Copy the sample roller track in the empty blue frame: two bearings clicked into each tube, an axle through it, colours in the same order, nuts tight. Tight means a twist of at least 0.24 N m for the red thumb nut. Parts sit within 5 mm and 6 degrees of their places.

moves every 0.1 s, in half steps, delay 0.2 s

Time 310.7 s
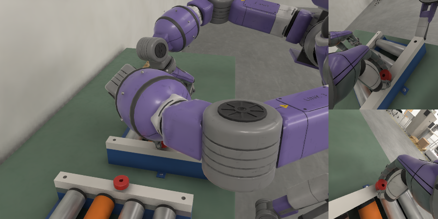C531 R516613452499600502595501530025t515526624i524566626m506567625r490544556e546543482 L504613395499600501426501433025t516473624i524434625m507433624r490456556e526556323

R498502501496604502500 L503502501497606499500e472492594
R498504501497602503500 L503502501498606501500
R500502500497602503500 L503502501498604501500e488486575
R498502501497604503500 L503504501498604501500e492470568
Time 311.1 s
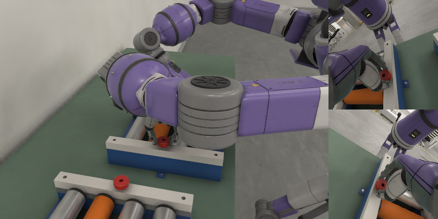C531 R516613452499600502593501463025t516526624i524566626m506567625r490544556e550544489 L504613396500600502400500495025t516474624i524434625m507433624r490456556e521555338

R498504501497604503500 L501502502498606501500e498458557
R498504501499588503500 L502502499498592501500e500464541
R498502501498568501500t503525492i498487496m500488496r500500499 L502502499498570501500t502474491i497516495m499509497
R498502501498544501500t501512497i499494498m500494498 L500502500498544501500t500488497i499507498m500504499
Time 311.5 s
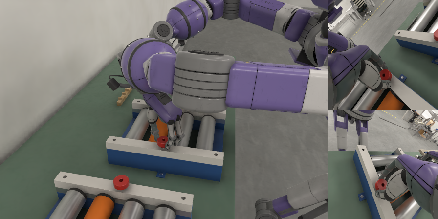C531 R516613452499600502536502407025t516526624i524566626m506566624r490544556e564543506 L504613396501600502430499571025t517474624i524434625m507433624r490456556e520548353

R500504500499516503500t499500500i500501500m500501500r500500501 L500502500498516501500t499500500i500499500m500499500
Rt500499500r500500501 Lt500501500
Rt500499500i500502500m500502500 Lt500501500i500498500m500498500
Rt500499500i500502500m500502500 Lt500501500i500498500m500498500
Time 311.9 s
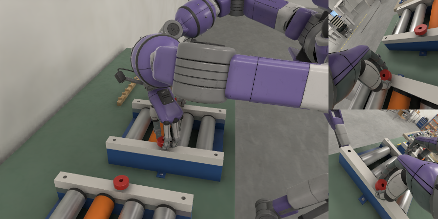C531 R516613451499600501517502401028t516524625i524567626m506567625r490544556e568542509 L504613396500600502446499584028t516475625i524432626m506432625r490456556e520547354

Rt500497500i500504500m500504500 Lt500503500i500496500m500496500
Rt500496500i500505500m500505500r500498504 Lt499505500i500496500m500495500r500502504
Rt500497500m500503501r500499505 Lt499503500m500497501r500503506
Rt499499500r500499505 Lm500500501r500503507
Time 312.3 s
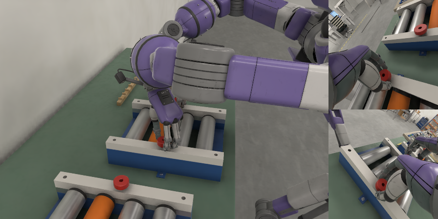C531 R515613452499600501517502402034t516522625i524571626m506571625r490543557e568542509 L504613396500600501445499584034t516478625i524429626m506428625r490457556e520547354

Rr500499505 Lr500501505
R500498500499500498500i500499500 Lt499499500m500501500r500500504
R500496500497500497500t500501500r500499503 L500500500498500501500
R498498501497482499500 L500500500498484501500
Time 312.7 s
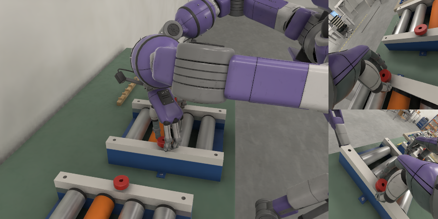C531 R515613452499600501517501402038t515520625i524573626m506573626r490541564e568542509 L504613396500600501445499584038t515480625i524427626m506427626r490460564e520547354

R499500503500458500500 L500500500498458501500r500500501e500502496
R500502500502430499500 L499500498500430500500
R499500498501410497500 L497500499500410500500e499514472
R499500498499398498500 L499500498500400500500
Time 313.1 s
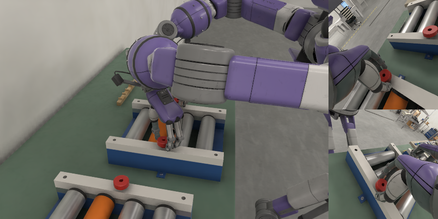C531 R515613452499600500539500408037t515521625i524572626m506573626r490541566e565543507 L504613396500600500428500570037t515479625i524427626m506427625r490460566e520547354

R500500500500394500500 L500500500500394500500e506508441
R500498500502396499500 L500500500502396499500
R500500500502394499500 L500500500502396499500e519496416
R499502498502394499500 L501500497502394499500
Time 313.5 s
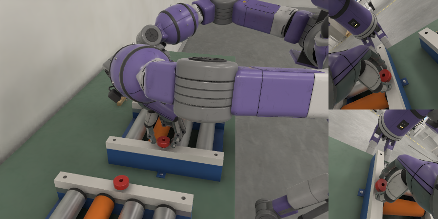C531 R515612452500600499592500460037t515521625i524572626m506573626r490541566e553546494 L504613396499600499400500501037t515479625i524427626m506427625r490460566e520550345

R499498498503396501500e481480456 L502498499500396500500e531492409
R500498500503396501500e488460462 L500500500501396502500e536484411
R501500502502392499500 L500500500503394501500
R500500500502400499500 L502500499503400501500e544474429
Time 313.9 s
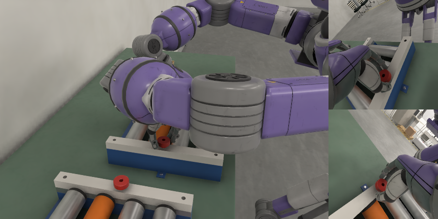C531 R515613451500600499593500537037t515521625i524572626m506573626r490541566e547544483 L504613396500600498430499429037t515479625i524427626m506427625r490460566e525549327

R500500500500406500500 L502500499501406502500
R500500500500418500500e509472507 L501498502501418502500e531450472
R500500500500436500500 L503500501503436501500
R500498500500448500500 L502500499503448501500e515444505
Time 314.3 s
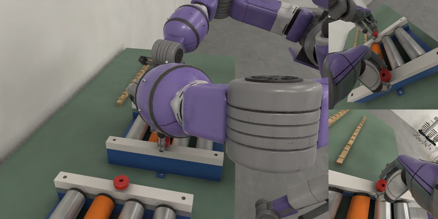C531 R515613452500600500543500591037t515521625i524572626m506573626r490541566e547538481 L504613395500600499496499400037t515479625i524427626m506427625r490460566e533543312

R500500500500452500500 L502500499500452500500e511442515
R500500500500452500500 L503498501500452500500e507456517
R500500500500452500500 L503500501500452500500e504490500
R500500500500452500500 L500500500500450500500e499524487
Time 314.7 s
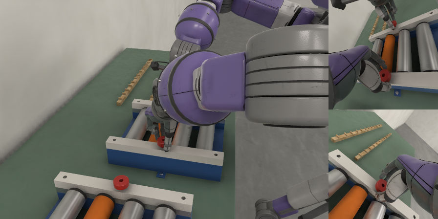C531 R515613452500600500498500600037t515521625i524572626m506573626r490541566e550533484 L504613395500600500540500408037t515479625i524427626m506427625r490460566e537529313

R500500500500450500500e517500530 L498500501500448500500e494546481
R500500500498448501500 L498500501500444500500e490552487
R501502502498430501500 L500500500500428500500e481552506
R500500500500408500500 L498498501501408502500
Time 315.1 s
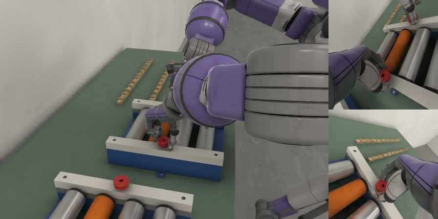C531 R515613452500600500465500594037t515521625i524572626m506573626r490541566e552532487 L504613396500600499568499427037t515479625i524427626m506427625r490460566e537534311

R502500499500398500500 L498500501501396502500
R502500499500398500500e571522585 L499500503500394500500e449498589
R501500502498414501500e567538576 L501500502498412501500
R499500503498432501500 L503500501498432501500
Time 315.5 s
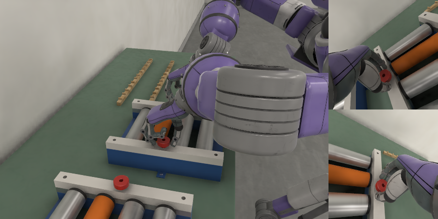C531 R515613451500600500414500550037t515521625i524572626m506573626r490541566e561532500 L504613395500600501599500487037t515479625i524427626m507427625r490460566e531541317

R500500500498462501500 L502502499497462499500
hold
hold
Rt500503500i500497500m500497500 L500500500500500500500t500497500i500503500m500503500
